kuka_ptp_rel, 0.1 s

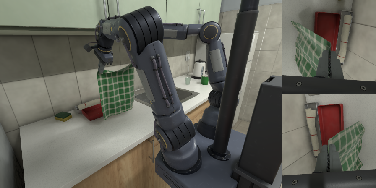R joints -54 32 -19 66 -24 69 -54, 533 26 345, 53 3 -85, -85 -4 -53, 2. L joints -14 7 -1 82 -28 65 -73, 523 249 345, 53 3 -85, 85 4 53, 2. Torso joints 543. Base. Camera -188 544 480, 73 -58 -36, -63 -77 -4

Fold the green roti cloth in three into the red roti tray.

R: GRIP(0.4)
L: GRIP(1.2)
